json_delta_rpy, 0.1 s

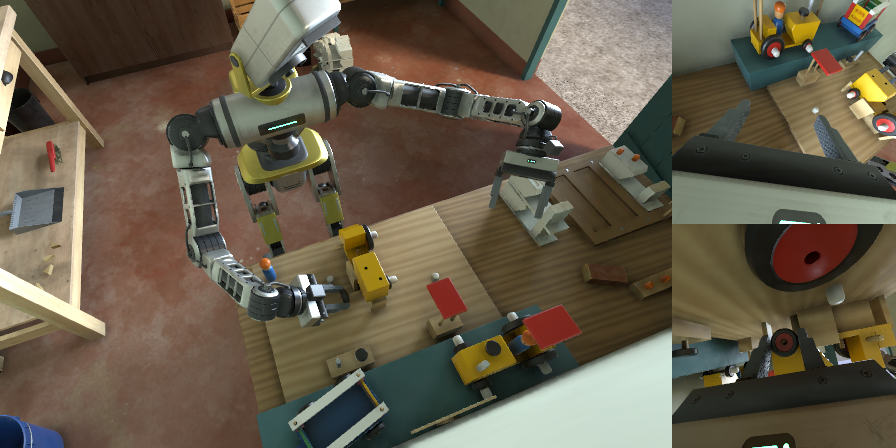R 496 1 70, 1 81 -58, -100 1 0, 37. L 493 436 218, 62 -48 -62, -61 -79 0, 90. Base. Camera 809 -86 918, -52 15 -84, 34 94 -5

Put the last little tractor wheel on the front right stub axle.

{"right": {"position": {"x": 0.5, "y": 1.0, "z": 1.1}, "rotation": {"roll": -0.7, "pitch": -0.1, "yaw": 0.0}, "grip": 0.24}}
